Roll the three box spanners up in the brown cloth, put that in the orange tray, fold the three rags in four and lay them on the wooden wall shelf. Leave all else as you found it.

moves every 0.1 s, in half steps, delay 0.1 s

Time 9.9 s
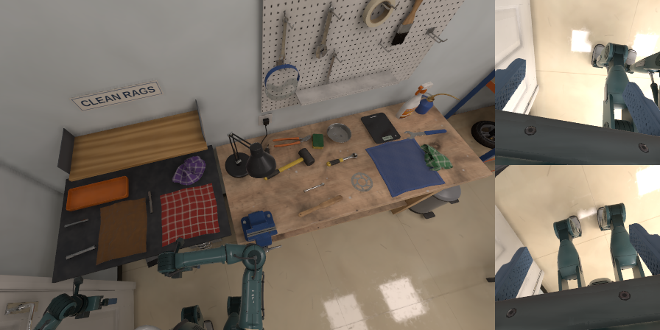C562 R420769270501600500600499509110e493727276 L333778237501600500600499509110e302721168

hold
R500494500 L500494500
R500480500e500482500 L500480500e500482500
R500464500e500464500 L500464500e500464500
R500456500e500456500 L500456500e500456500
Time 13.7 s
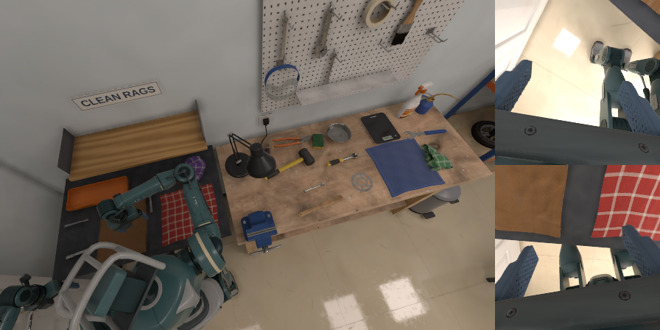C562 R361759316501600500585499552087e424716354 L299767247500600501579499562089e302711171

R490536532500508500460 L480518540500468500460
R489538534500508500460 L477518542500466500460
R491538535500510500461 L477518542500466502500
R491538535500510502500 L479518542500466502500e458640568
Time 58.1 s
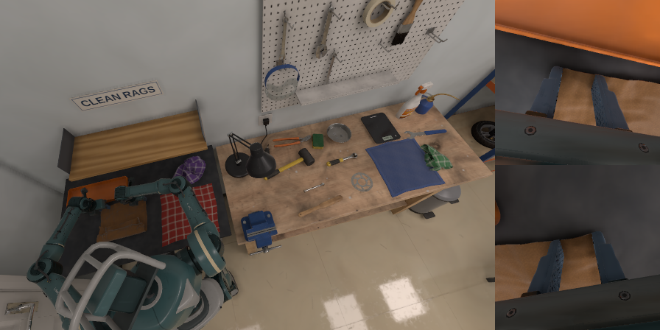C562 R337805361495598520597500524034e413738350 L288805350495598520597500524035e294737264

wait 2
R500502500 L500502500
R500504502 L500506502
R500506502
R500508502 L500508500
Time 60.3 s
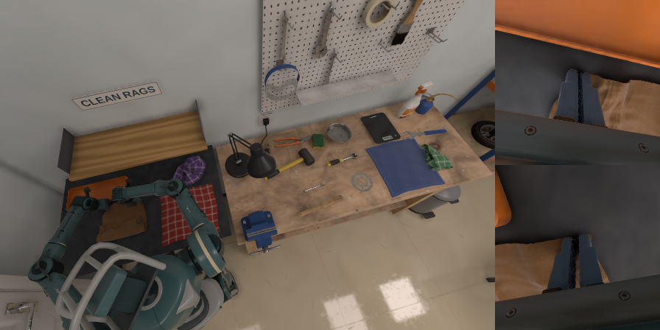C562 R334805360495598521597500524006e410739348 L291805350494598520597500524002e295737265

hold
hold
hold
hold
hold
hold
L502510500
hold
L502508500
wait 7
L502510500
hold
L502508500
hold
hold
hold
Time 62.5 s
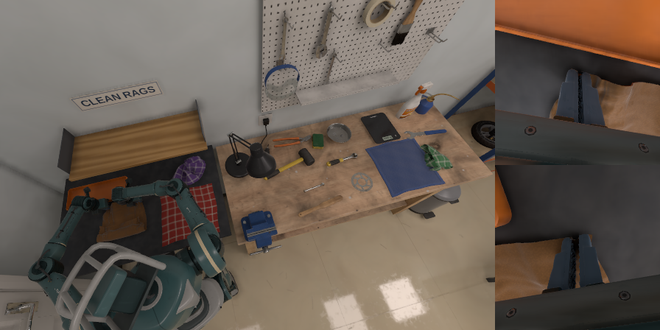C562 R334805360495598521597500524006e410739348 L292805350495598520597500524002e295737265

hold
hold
hold
hold
L502510500
hold
L502508500
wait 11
L502510500
hold
L502508500
hold
hold
hold
hold
hold
hold
hold
hold
hold
hold
R498502500502500500500 L500504500502500500500
R500494500504500501500 L499496498504502499500
R500480498508500502495 L497480495510502500500
R503466495511500505500 L498464493514500503500
R504458491513500505500 L499458487514500503500
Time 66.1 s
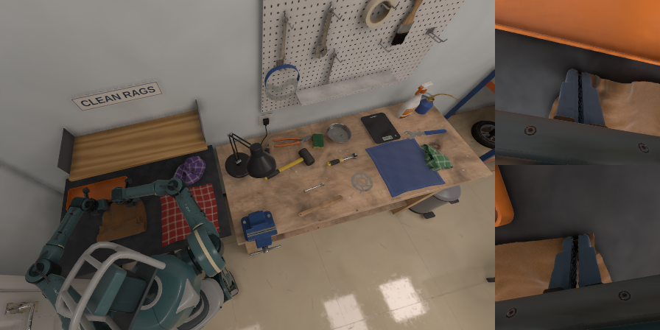C562 R334803360494597524597500524003e411737348 L291803350494597524597500524002e293736262

R506458491516500504500 L498458485514500503500
R505458489514500503500 L498460485514500501500
R506458485514500503500 L500460484514500503500
R506460483514500503500 L502460482512500503500
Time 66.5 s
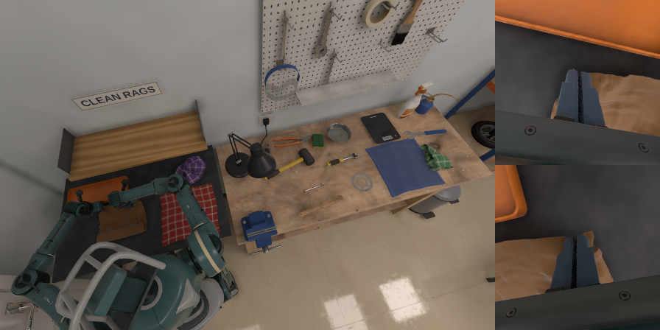C562 R335793357491593535597501524002e413729350 L291793346492593536597499524002e287732251

R507462481512500501500 L503462480512502503500e485478459
R505462479510500502500 L503464478512502503500
R506464475510500502500 L504466476510500502500
R508466475510500502500 L506466475510500500500
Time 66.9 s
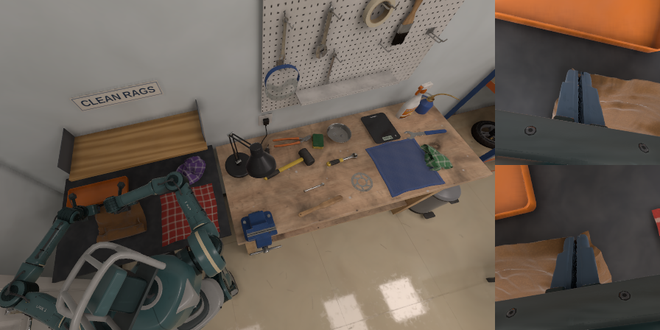C562 R336785353489590542597501524002e413725350 L291785342490590543597500523002e284729245

R507466473510500502500 L507468473510500502500
R508468469510500502500 L507468471508500502500
R508470469508500500500 L507470471508500502500
R508472469508502500500 L508472469508500502500
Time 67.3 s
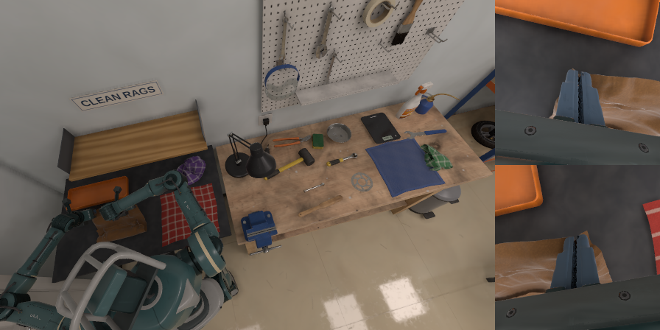C562 R338778347487586549597501524002e413720349 L293778336488586550597500523002e282727236

R508472467506502501500 L508474467506500501500
R510476468506500501500 L508476467504500501500
R510478469 L508478469504500501500
R506484477504500501500 L506484477504500501500
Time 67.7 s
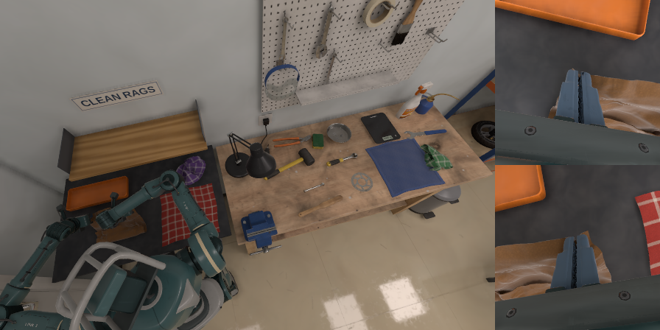C562 R339772340487583554597500524002e411716347 L294772329487583554597500523002e281726227

R504490484 L504490484
R501496494
hold
hold
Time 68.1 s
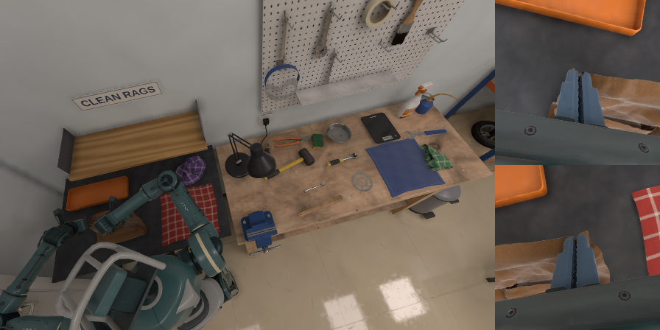C562 R340769336486582555597500524002e411714346 L295769325487582555597500523002e281726223

R500500500 L500500500
R501500496 L501500496
R502500490 L502500490
R505498481 L505498479
